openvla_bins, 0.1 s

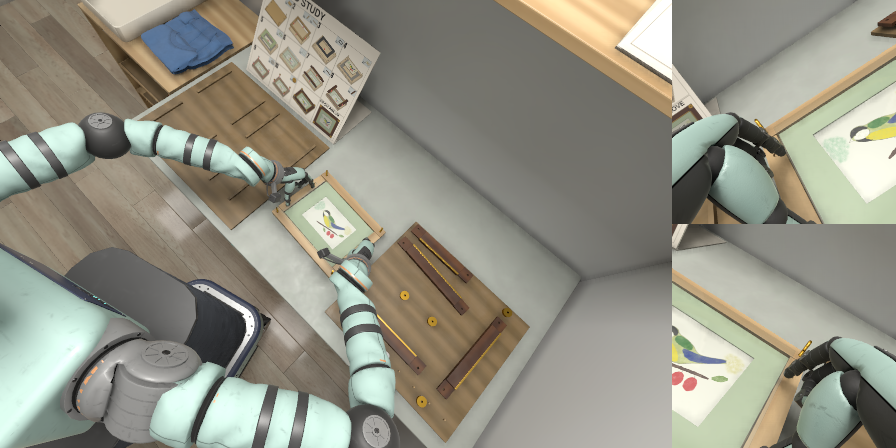R 48 71 857, -28 10 96, 76 -59 28, 56, tips 11 -9 102, 13 82 106, 5 36 63. L -98 -89 903, 12 54 83, -74 61 -29, 56, tips 13 11 103, 13 -79 106, 5 -36 62. Base. Camera 871, 8 -35 -93

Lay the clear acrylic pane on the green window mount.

128 128 128 128 128 128 128 128 128 128 128 128 128 128 128 128 128 128 128 127 128 128 169 127 128 128 128 128 128 128 128 128 128 128 128
